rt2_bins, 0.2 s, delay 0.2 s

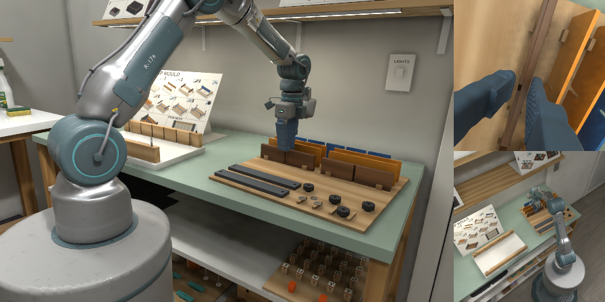R 545 -314 63, 0 0 -100, 94 -34 0, 18. Base. Camera -437 -474 359, 89 34 -30, 35 -94 1

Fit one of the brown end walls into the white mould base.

0 128 128 126 128 129 128 254 128 128 128
